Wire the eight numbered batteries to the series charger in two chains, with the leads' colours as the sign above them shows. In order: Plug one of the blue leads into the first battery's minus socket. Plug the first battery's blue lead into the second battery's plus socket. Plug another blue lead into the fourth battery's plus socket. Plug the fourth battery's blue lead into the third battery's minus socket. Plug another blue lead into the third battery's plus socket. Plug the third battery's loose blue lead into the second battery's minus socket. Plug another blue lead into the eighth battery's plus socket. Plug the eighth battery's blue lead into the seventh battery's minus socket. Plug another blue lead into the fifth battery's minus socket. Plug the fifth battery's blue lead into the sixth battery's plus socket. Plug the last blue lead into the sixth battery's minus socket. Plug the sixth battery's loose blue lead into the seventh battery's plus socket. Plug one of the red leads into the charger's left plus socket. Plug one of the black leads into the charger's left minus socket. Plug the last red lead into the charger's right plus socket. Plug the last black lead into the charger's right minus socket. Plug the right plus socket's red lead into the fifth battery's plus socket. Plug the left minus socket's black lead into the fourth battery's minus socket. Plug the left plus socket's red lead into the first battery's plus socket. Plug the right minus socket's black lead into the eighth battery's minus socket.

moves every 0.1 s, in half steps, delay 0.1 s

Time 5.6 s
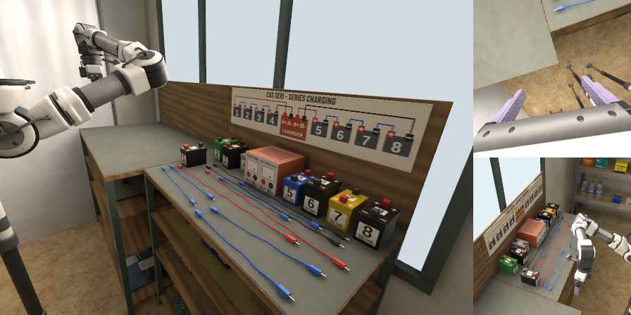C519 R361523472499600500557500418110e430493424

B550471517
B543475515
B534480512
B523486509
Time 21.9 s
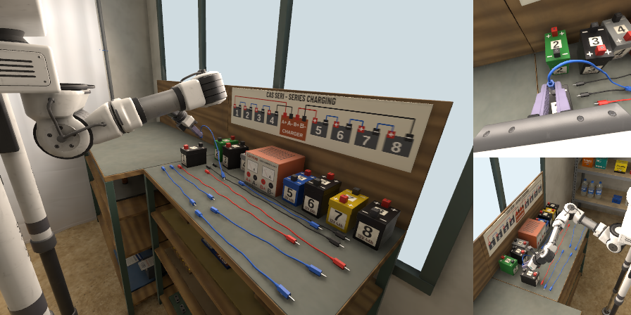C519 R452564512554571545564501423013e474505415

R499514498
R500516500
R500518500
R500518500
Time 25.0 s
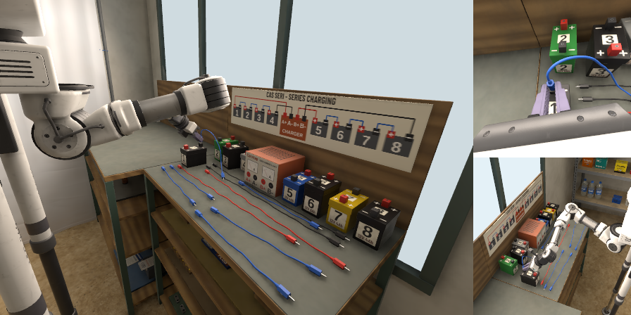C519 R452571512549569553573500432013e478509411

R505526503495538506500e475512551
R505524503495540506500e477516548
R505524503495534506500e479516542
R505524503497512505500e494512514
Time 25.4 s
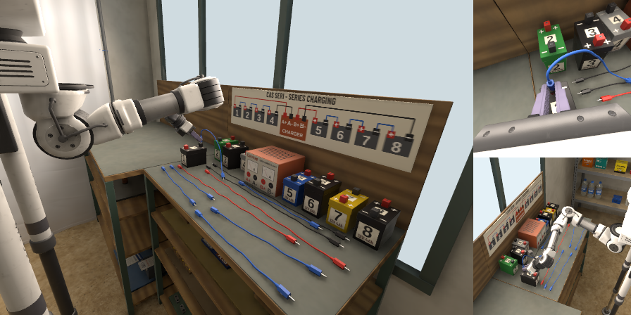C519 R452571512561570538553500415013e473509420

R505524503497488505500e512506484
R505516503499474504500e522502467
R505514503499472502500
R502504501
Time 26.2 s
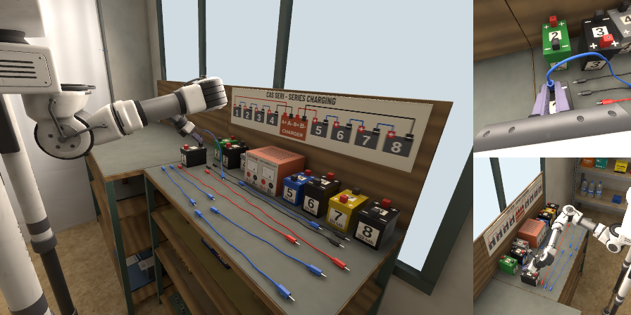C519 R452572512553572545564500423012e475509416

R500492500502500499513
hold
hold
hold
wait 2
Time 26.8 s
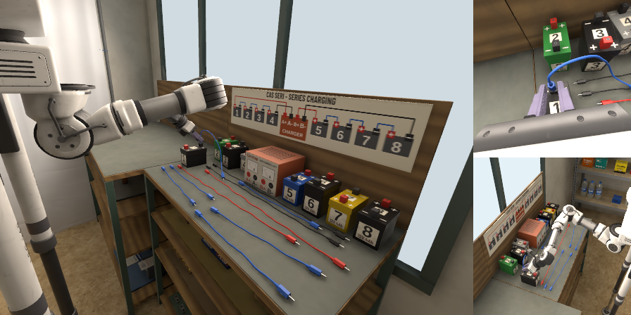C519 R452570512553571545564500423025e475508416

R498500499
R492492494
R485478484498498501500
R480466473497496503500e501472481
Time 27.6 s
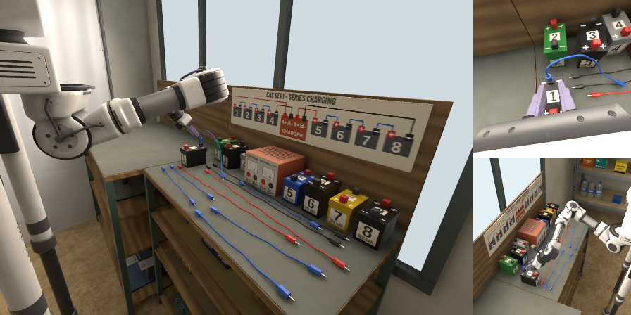C519 R448562505547576545570500428025e477503408

R521470442484476515500e525492414
R526476440483476513500
R528482440481474512500
R532488439481474512500
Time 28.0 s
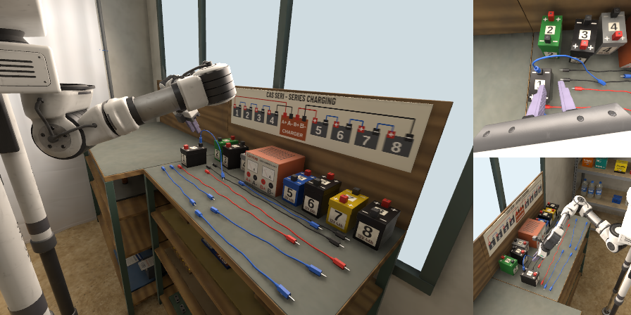C519 R451555493531585543581501441025e482501391

R535492440481476512500
R537498441480476510500e509514437
R540506443480476510500e505514446
R540512443479476508500
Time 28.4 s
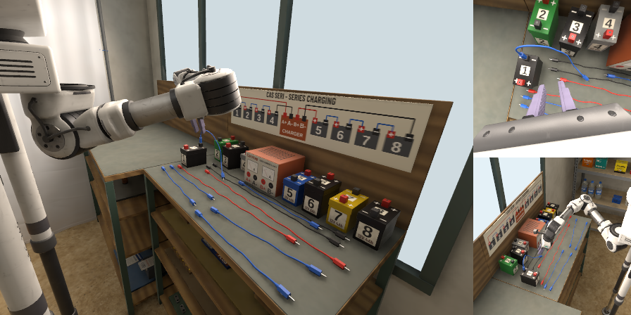C519 R458553480516592535590501457025e485505377

R540518445477476507500
R539524447477474507500
R535532454479476506500
R531540462478476504500
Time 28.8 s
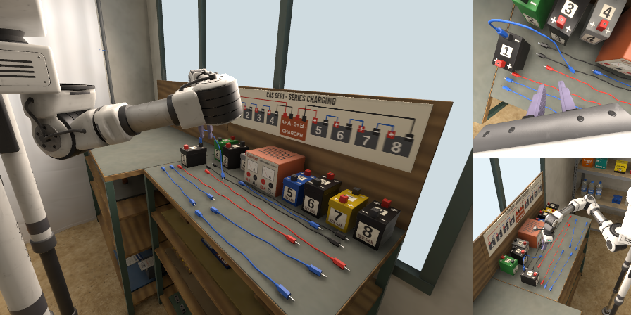C519 R466556469505597523596501473025e486509368

R525540472482480503500e502510499
R514532483486486502500
R508520491492492500500
hold
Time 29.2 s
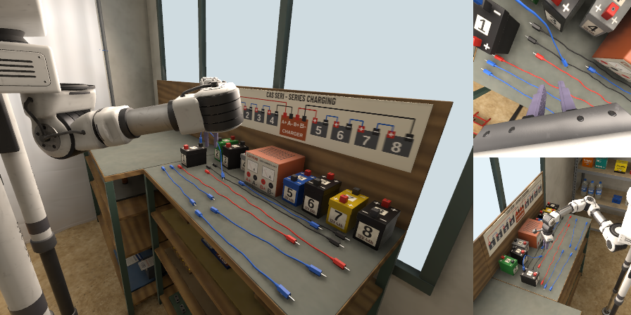C519 R471564463500599511599501487025e486512367

hold
hold
hold
R501504504496498499500
R504512507491496496500
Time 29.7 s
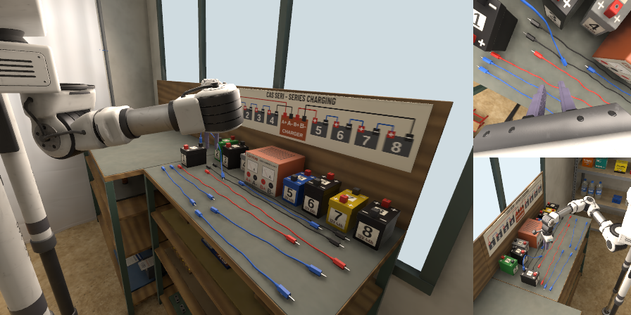C519 R472565462500600509599501489025e487513367

R509522516482494495500
R512528521475490493500
R514530527472488491500
R515532529470488490500
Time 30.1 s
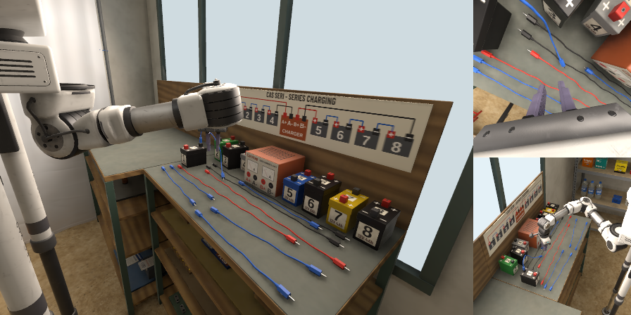C519 R473569465503600497600497494025e487512377

R518536532469488488500
R518540532467488487500
R519544524466488485500e476504590
R517546516466488485500e471496586
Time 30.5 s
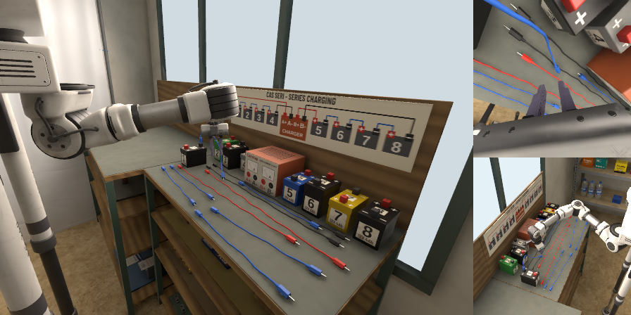C519 R477576471512596476599489504025e484512396

R514536506473492487500e473488564
R508524500483496490500e482492539
R505512496492498494500e492494515
hold
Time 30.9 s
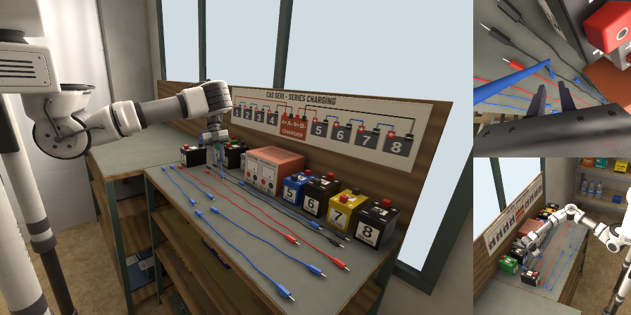C519 R480584473522588459597482513025e479511409

hold
hold
R504516493504498501500
R508534485509498502500
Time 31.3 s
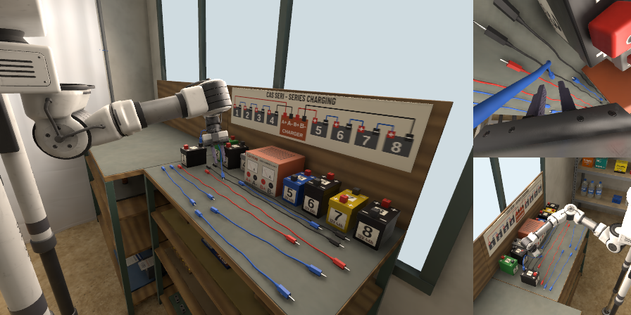C519 R480584473523588458597481514025e478511410

R514552475509498502500
R516556475507498502500e516520468
R511546480
R507528488
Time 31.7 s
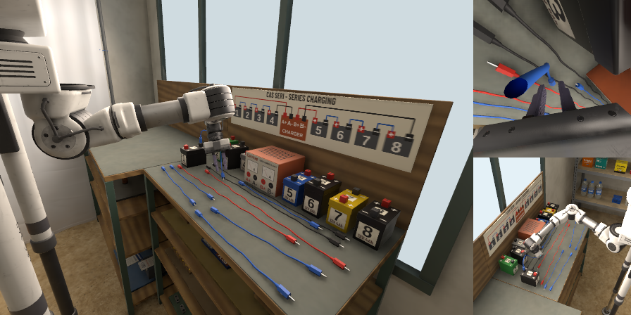C519 R482594469523590463597481514025e482514404

R502514493
hold
hold
R500500500502500499475
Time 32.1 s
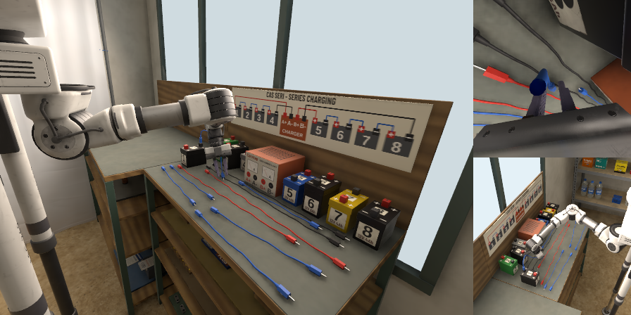C519 R483598467523590464597481514025e482516403

hold
R501500502500500500500
hold
R500500500
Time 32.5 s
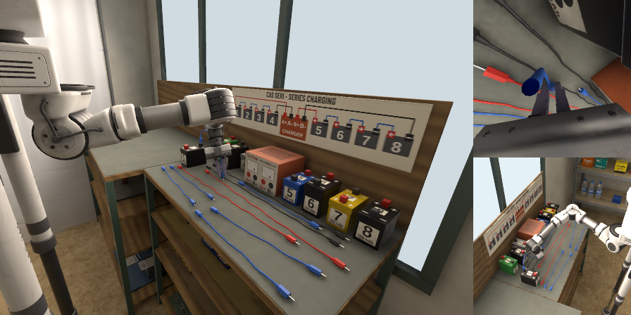C519 R483598467523591464597481514012e483516402

hold
hold
hold
R501486502504504501500
R499468504511508503500
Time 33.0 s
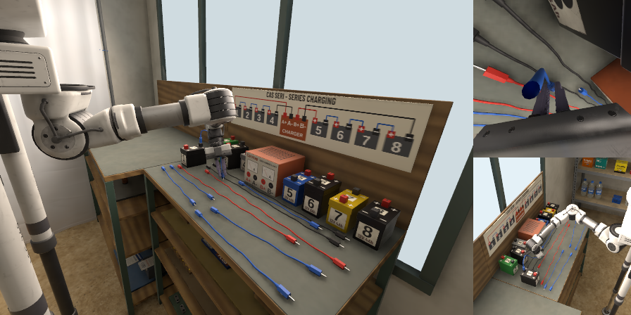C519 R483598467523590464597481514012e483516403

R498444509520514505500
R499426517527520507500e505464459
R500418527531522506500e503462460
R499420538531522506500e500470471
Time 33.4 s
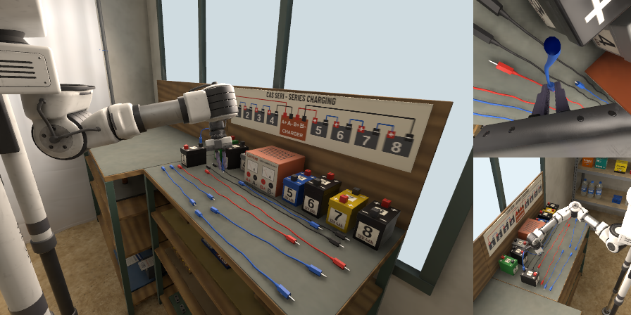C519 R483587469517595474599483503012e484512396

R499428548530522504500e499480482
R501434554530522502500e497482490
R503440560531522499500e496484499
R502446564531522499500e495488506
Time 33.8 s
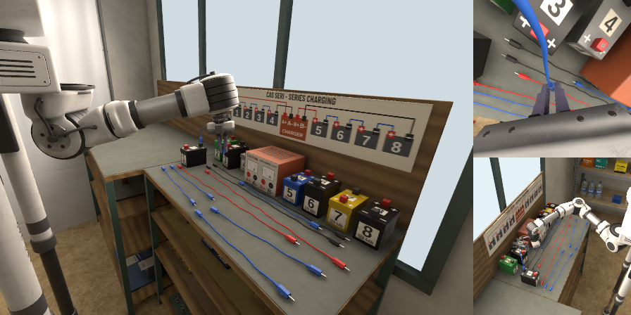C519 R483572478512599493598487483012e483506392

R504450570530522497500e493488512
R505454574530524495500
R503460576529524494500
R506464577531524493500
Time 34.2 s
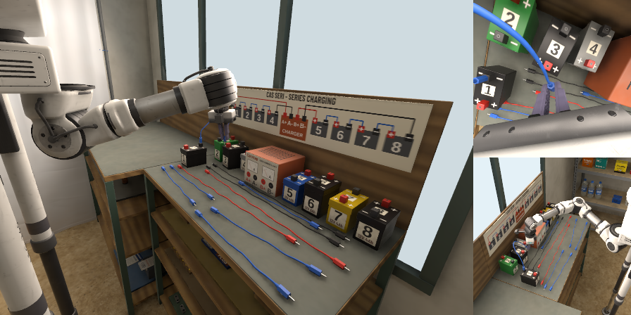C519 R484561492514598512593491465012e482504394

R508468579531524491500
R509472581528524490500e485492536
R508478583528524488500e483494542
R510486585528524488500e482498545
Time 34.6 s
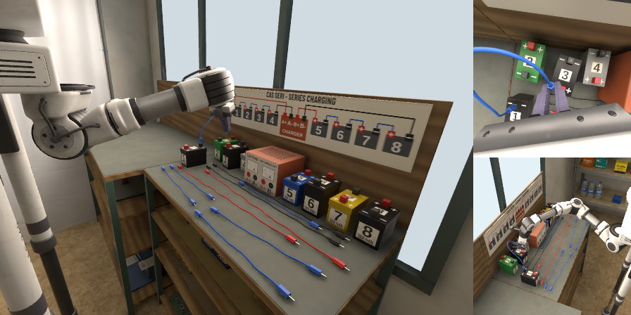C519 R485554509523593529585495448012e480503401

R514494583527524486500e480502552
R518502582527524484500e478506552
R520516577526524482500e478516554
R523530566524524483500e480522552
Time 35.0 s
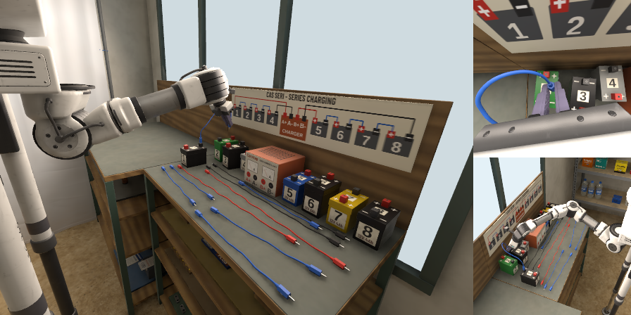C519 R488553526538583540574498433012e475503412

R520532546517520487500
R514526525512512490500
R507514510
hold
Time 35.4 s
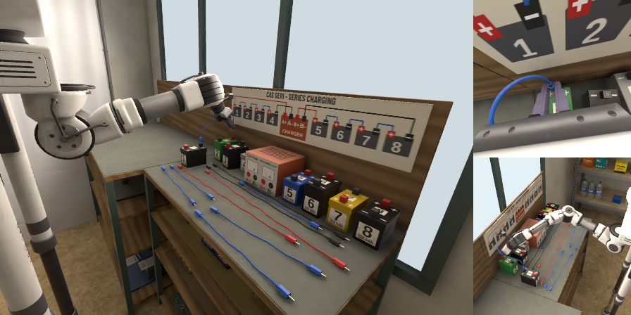C519 R492558536552573544565501424012e472507420

R500500500500502500500
hold
R500502500500500500500
hold
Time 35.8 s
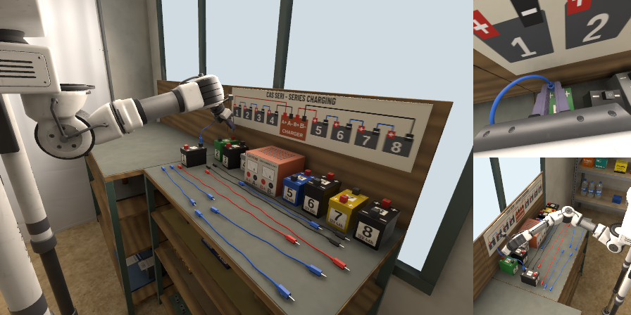C519 R492559537553572544564501423012e472508421

hold
R499500496
R498500492
R499500490
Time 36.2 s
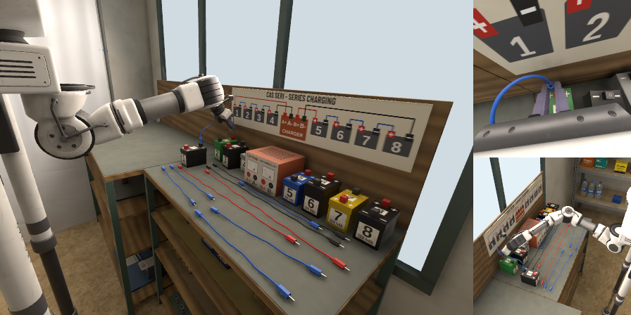C519 R492559536552572545564501423012e472508420

R499500490
hold
R499500498
hold
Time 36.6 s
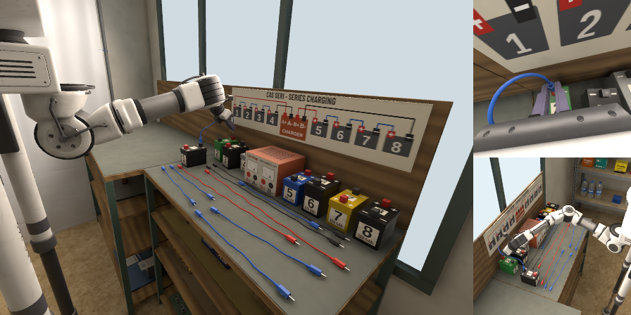C519 R492559535552572545564501423012e473507419

hold
R500510500
R498518501498500499500
R498520501
R498518501
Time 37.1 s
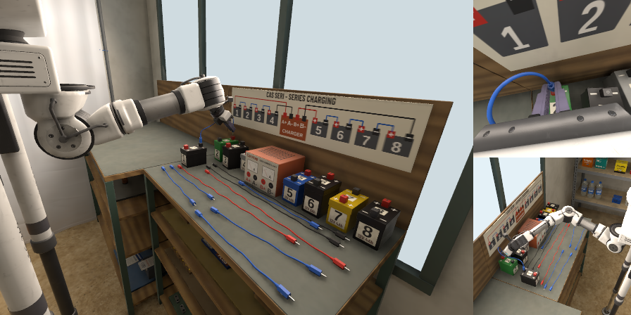C519 R492561535553573544564500423012e473508419

R500518500
R502516499e500502500
R500512500
hold
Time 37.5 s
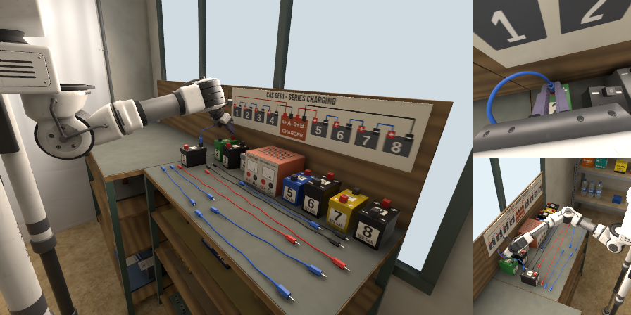C519 R492564535553572544564500423012e473510420

hold
R500512500501500502500
R500518500
R502524501
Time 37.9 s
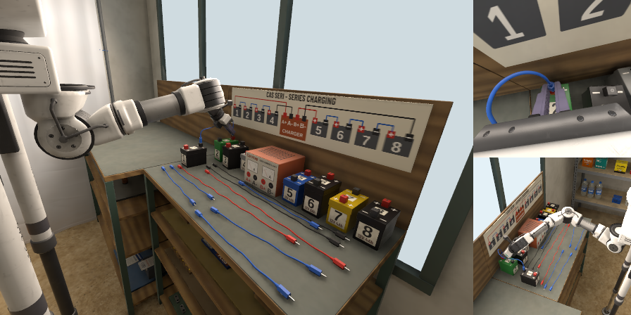C519 R492565535553572544564500423012e473510420

R503530503
R503528503
R503518503
R502510501
R500500500
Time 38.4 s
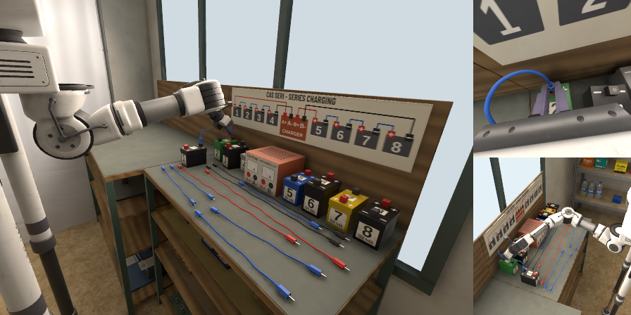C519 R492567535554572545564500423012e473511420

R499498498
hold
hold
R498498501500500500513
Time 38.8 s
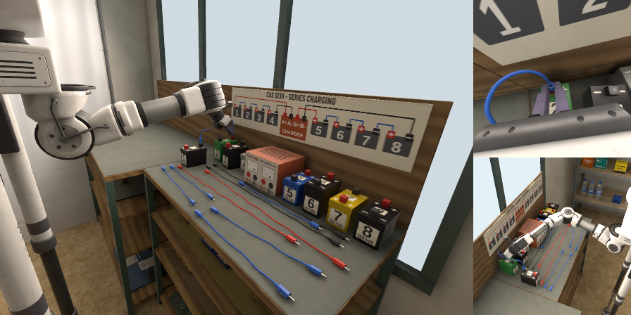C519 R492567535553572544564501423012e474511419

hold
hold
hold
hold
hold
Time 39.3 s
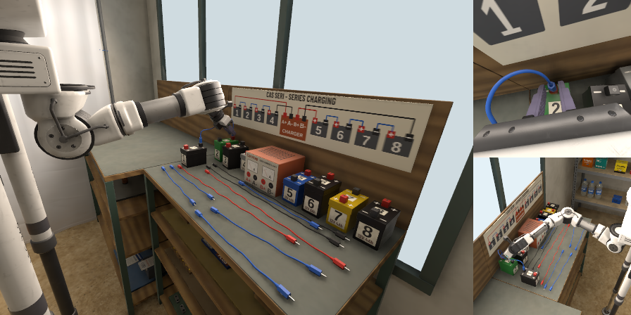C519 R491566535553572544564500423025e474511419

R499496496
R494490493
R487478483498498501496e502478487
R479464471497496503500e505464474
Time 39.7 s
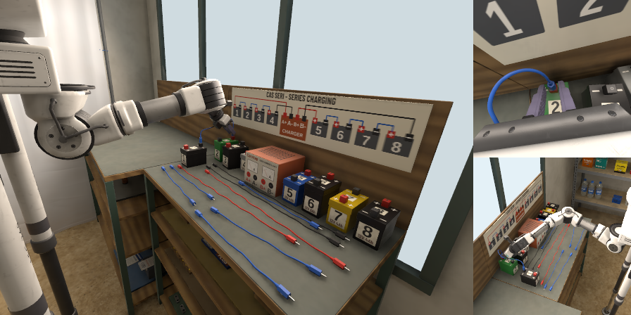C519 R491565534553572544564500423025e474510419

R480456454494492508500
R487456441489486512500
R495460433484478515500
R500464429480474518500
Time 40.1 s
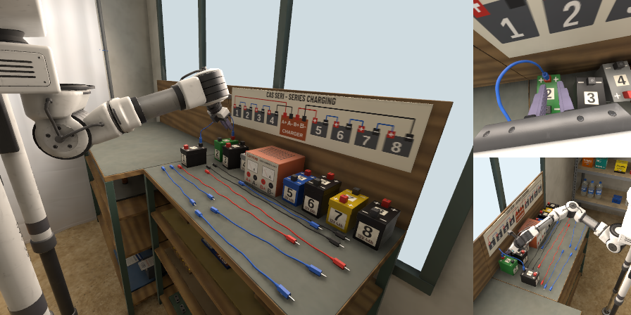C519 R487556524545578544570500428021e476504410

R502468429478472519500
R502472427476472519500e513488446
R502478427476472517500
R503480424473472516500
